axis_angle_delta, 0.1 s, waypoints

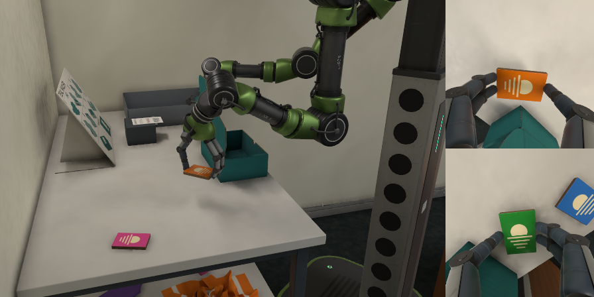R 585 146 843, 1 -4 -100, 33 -94 4, 51, tips 0 -35 145, 12 33 146, -12 33 146. L 286 508 907, -3 0 -100, 98 19 -3, 75, tips 0 48 145, 12 -44 147, -12 -44 147. Base. Camera -401 1251 1375, 59 -72 -38, -77 -63 0

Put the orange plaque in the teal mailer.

right position: -0.5 -0.1 1.8; rotation: 0.98 0.17 -0.02 0.5; gripper: 3.6; thumb: 0.0 0.6 -0.1; index: 0.0 -0.7 -0.1; middle: 0.0 -0.4 0.0
left position: 0.0 0.0 0.0; gripper: 6.0; thumb: 0.0 -1.2 0.0; index: 0.0 1.0 0.0; middle: 0.0 1.1 0.0
base: 0.0 0.0 0.0
